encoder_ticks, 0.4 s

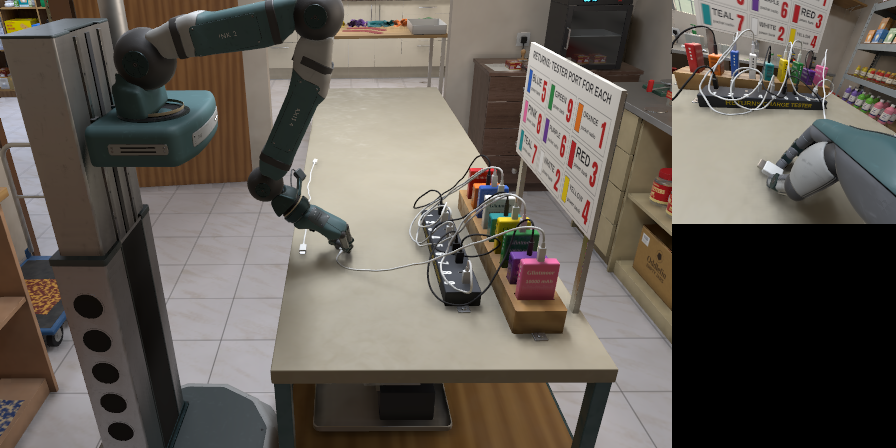R joints 1 70 135 -72 43, 433 30 14, 28 41 -87, 83 -55 1, 3, tips 17 34 124, 16 60 126, 6 44 66. Torso joints 800. Base. Camera 464 -1083 639, -4 89 -45, 100 3 -1
2056,2849,3586,1226,2536,3,17,34,124,16,60,126,6,44,66,800,0,0,2048

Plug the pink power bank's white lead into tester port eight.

2062,2990,3528,998,2763,0,17,42,122,17,52,124,6,44,67,800,0,0,2048
